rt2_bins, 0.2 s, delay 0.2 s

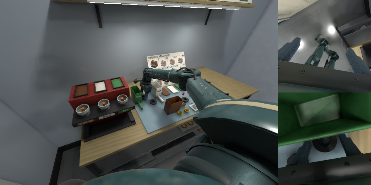R 574 -408 27, 3 17 -98, 98 -20 0, 68. L 340 400 350, 0 -1 -100, 64 -76 1, 110. Base. Head -34 38. Camera 101 -48 528, 65 -44 -62, -56 -83 0

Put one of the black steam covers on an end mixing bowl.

0 128 128 128 128 128 128 191 128 128 128 128 128 128 0 128 128 128 128 128
